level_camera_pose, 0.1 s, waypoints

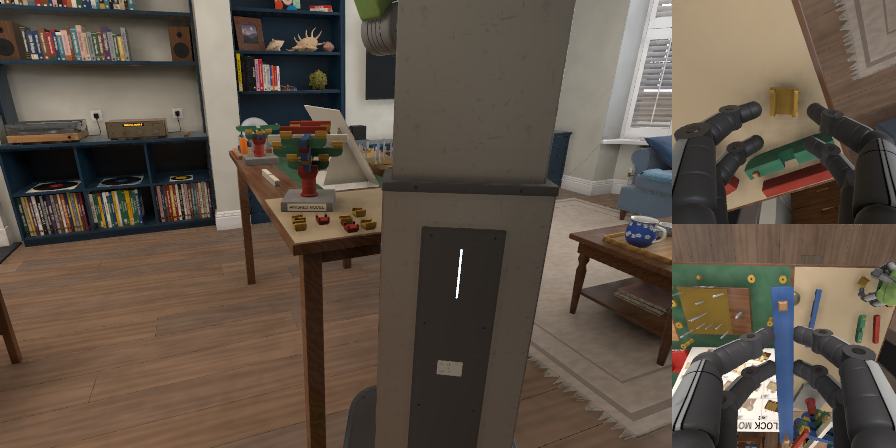R 362 -83 1463, -1 100 0, 38 0 -93, 13, tips 18 -14 146, 18 15 146, -18 15 146, -18 -14 146. L 501 293 1201, 0 100 0, 99 0 -10, 41, tips 18 28 147, 18 -29 147, -18 -28 147, -18 28 147. Base. Camera 1158, 0 33 94, 100 1 0
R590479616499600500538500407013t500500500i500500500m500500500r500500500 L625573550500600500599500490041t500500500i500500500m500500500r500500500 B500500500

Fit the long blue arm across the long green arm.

R590479616500600500537500407000t500509496i500486494m500487495r500513495 L625579550500600500599500489042t500500499
